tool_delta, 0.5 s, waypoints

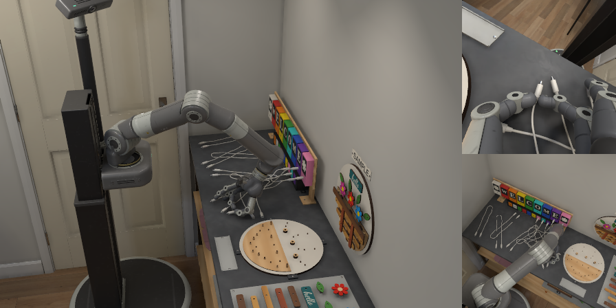R 5 1280 1722, -56 80 -23, -56 -16 82, 2, tips 0 -17 161, 30 95 176, 0 9 159, -30 100 173. Base. Camera 2144, 0 50 86, 100 1 0

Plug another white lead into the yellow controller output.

R496501505504502504518t500493498i500527484m500513501r500518488 B500500500
